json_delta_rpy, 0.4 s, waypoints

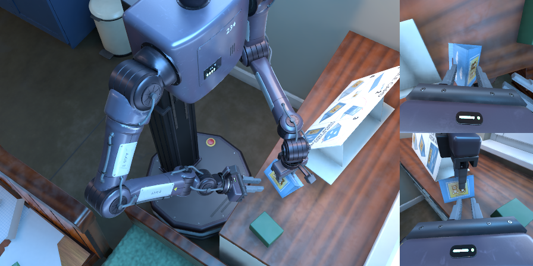R 341 -42 75, 57 67 -48, 81 -57 16, 20. L 387 53 60, 0 0 -100, -32 -95 0, 46. Base. Camera 567 -520 1425, -33 33 -88, 75 66 -4

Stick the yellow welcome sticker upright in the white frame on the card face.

{"right": {"position": {"x": -7.4, "y": -7.4, "z": 7.3}, "rotation": {"roll": 0.0, "pitch": -0.1, "yaw": 0.1}, "grip": 0.27}, "left": {"position": {"x": 0.6, "y": -0.4, "z": 40.0}, "rotation": {"roll": -0.1, "pitch": -0.1, "yaw": 0.0}}}
